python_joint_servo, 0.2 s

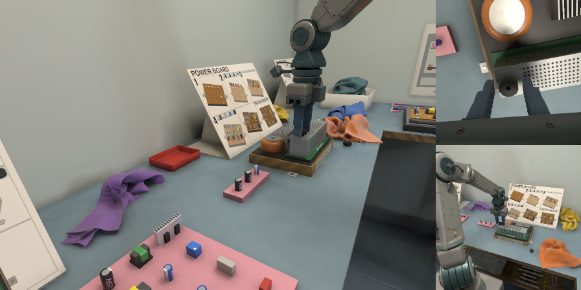R joints -42 24 -47 115 23 51 169, 496 31 912, 0 0 -100, -11 -99 0, 37. Torso joints 442. Base. Camera 309 660 1105, 56 -76 -35, -81 -58 -4
arm.servo_j([-0.735, 0.415, -0.814, 1.999, 0.394, 0.884, 2.957])
arm.gripper.move(0.037)
torso.move(0.442)
base.move(0.000, 0.000, 0.000)

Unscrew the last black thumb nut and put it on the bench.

arm.servo_j([-0.735, 0.415, -0.814, 2.000, 0.392, 0.884, 2.961])
